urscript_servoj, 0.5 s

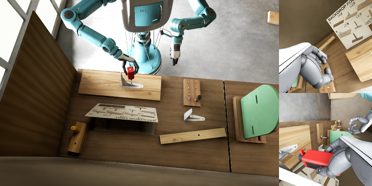R joints 93 67 -97 115 77 -26 -48, 538 -224 221, 70 -4 -72, 7 100 2, 36, tips 14 20 124, 20 70 125, 4 71 125. L joints 84 19 -64 98 46 -94 59, 548 39 284, 2 -3 -100, -99 12 -3, 5, tips 18 -32 106, 18 -62 108, 6 -43 74. Torso joints 339. Base. Camera 1054 -300 1294, -32 9 -94, 24 97 1
servoj([1.6309, 1.1723, -1.6933, 2.0010, 1.3477, -0.4592, -0.8309]) # right
rq_move(160) # right
set_thumb([0.014, 0.020, 0.124]) # right
set_index([0.020, 0.070, 0.125]) # right
set_middle([0.004, 0.071, 0.125]) # right
servoj([1.4624, 0.3266, -1.1128, 1.7055, 0.8083, -1.6414, 1.0349]) # left
rq_move(241) # left
set_thumb([0.018, -0.032, 0.106]) # left
set_index([0.018, -0.062, 0.108]) # left
set_middle([0.006, -0.043, 0.074]) # left
set_torso([0.339])
set_base([0.000, 0.000, 0.0000])

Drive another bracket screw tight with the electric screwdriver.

servoj([1.6247, 1.1706, -1.6975, 1.9977, 1.3469, -0.4579, -0.8303]) # right
rq_move(199) # right
set_thumb([0.019, 0.053, 0.114]) # right
set_index([0.020, 0.049, 0.118]) # right
set_middle([0.004, 0.060, 0.121]) # right
servoj([1.4630, 0.3255, -1.1130, 1.7028, 0.8084, -1.6406, 1.0337]) # left
rq_move(240) # left
set_index([0.018, -0.061, 0.108]) # left
set_middle([0.007, -0.043, 0.074]) # left
